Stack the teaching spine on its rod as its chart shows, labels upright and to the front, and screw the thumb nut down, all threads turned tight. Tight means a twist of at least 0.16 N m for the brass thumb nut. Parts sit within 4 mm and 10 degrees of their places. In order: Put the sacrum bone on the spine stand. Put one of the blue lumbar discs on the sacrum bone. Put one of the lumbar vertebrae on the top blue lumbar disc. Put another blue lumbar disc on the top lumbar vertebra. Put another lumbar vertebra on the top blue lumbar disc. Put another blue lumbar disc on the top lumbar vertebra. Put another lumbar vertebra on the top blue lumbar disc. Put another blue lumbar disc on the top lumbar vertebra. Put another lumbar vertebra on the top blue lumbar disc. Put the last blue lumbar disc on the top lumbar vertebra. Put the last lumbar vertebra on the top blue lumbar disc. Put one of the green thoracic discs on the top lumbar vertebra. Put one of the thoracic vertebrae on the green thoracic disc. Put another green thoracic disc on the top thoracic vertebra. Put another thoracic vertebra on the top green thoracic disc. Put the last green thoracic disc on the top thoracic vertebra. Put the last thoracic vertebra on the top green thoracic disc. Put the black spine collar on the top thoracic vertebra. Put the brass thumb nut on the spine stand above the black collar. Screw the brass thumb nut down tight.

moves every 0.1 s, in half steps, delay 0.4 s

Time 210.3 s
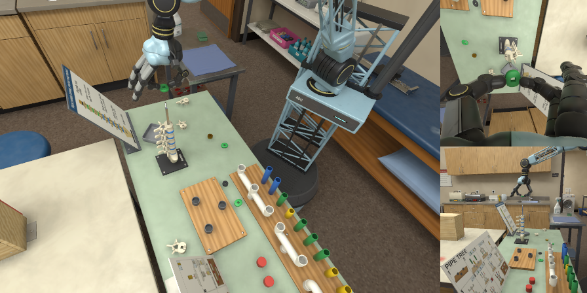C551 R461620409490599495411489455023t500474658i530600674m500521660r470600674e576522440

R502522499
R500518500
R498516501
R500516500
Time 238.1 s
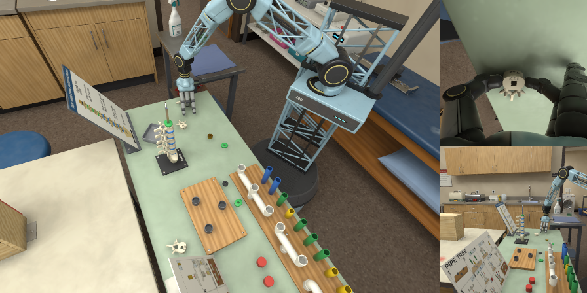C551 R466729520502600493525493403037t500469658i530608671m500529660r470607670e527569492

R500452488r500495502
R498438478502498499500r500496502
R497426469
R495416456500498500500
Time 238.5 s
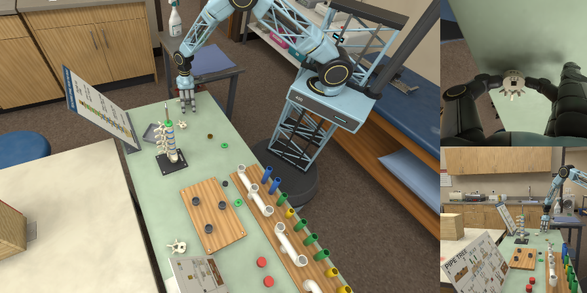C551 R466722519502600493525493403037t500469658i530605672m500530660r470598675e529565491

R493404445500496500500
R494396438499494498500e542440450
R494394431
R493396429499496498500
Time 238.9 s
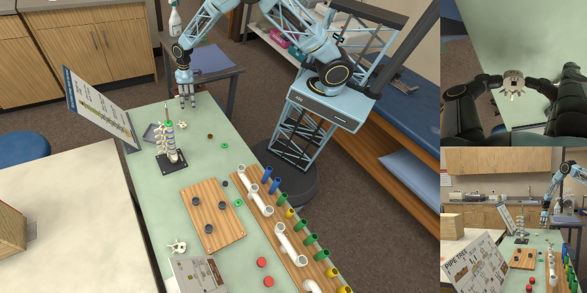C551 R466705511501600494526494404037t500469658i530605672m500530660r470595676e535554484

R494398428502494499500
R493400426502494499500
R492400420499494498500
R493400419499492498500e544464460
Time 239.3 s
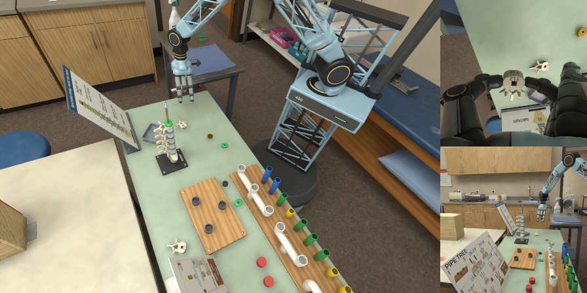C551 R464683497501600493530493405037t500469658i530605672m500530660r470594677e545541474

R495404418499492498500
R495408413499494498500
R495412413499494498500
R494412409500494500500
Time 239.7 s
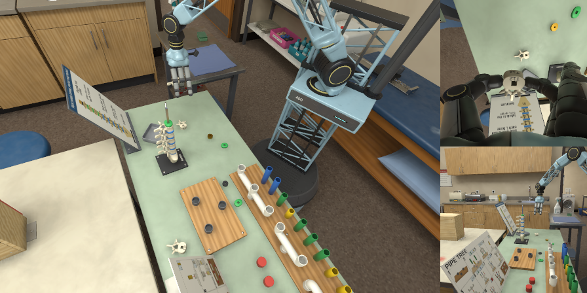C551 R463661479502600494535494406037t500469658i530605672m500530660r470594677e556531465

R495416403500494500500
R496420401499494498500
R497428398499494498500
R497434395500494500500
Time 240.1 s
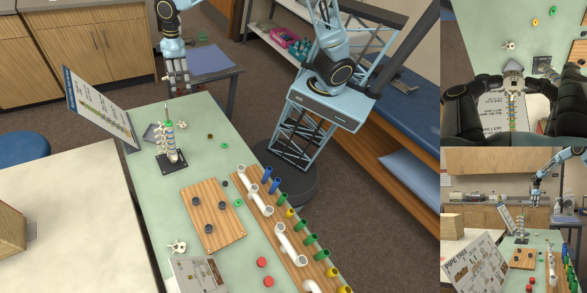C551 R462641460502600494539494408037t500469658i530605672m500530660r470594677e564526458

R500442396500496500500
R502456399499496498500e504506462
R500470407
R500480415500498500500
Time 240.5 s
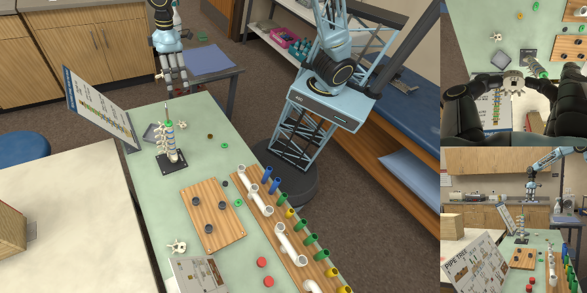C551 R461627440502600494543494410037t500469658i530605672m500530660r470594677e569524452

R503488427500498500500
R504496438
R502502451
R500502467
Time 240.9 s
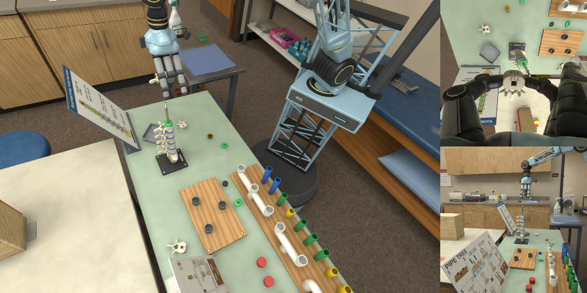C551 R461619418503600494544494411037t500469658i530605672m500530660r470594677e569525444

R502502485
hold
hold
hold
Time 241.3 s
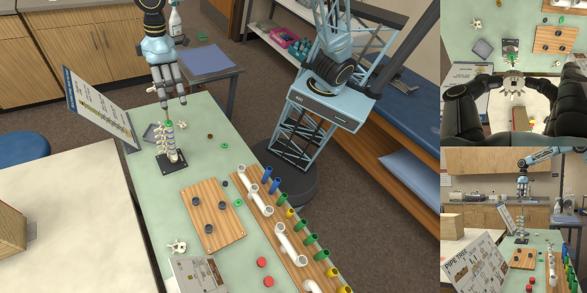C551 R462620408503600494545494411037t500469658i530605672m500530660r470594677e569527440

R499518503498498501500
R498536504500494500500
R498544504
R498544501500498500500
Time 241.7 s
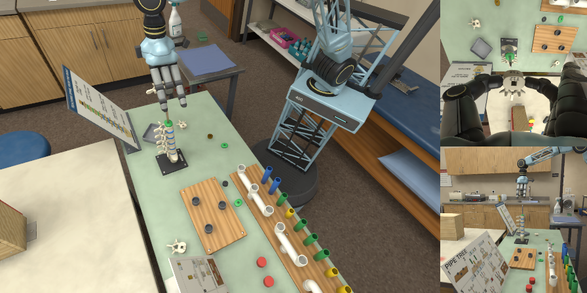C551 R462620408503600494545493411037t500469658i530605672m500530660r470594677e569527440

R500536500
R500528500
R500522500
R503522501
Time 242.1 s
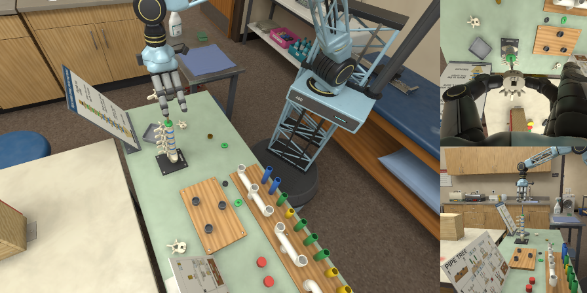C551 R461630409504600494547493412037t500469658i530605672m500530660r470594677e567528440

R503524501
R500528500
R500532500
R501532502499500503500
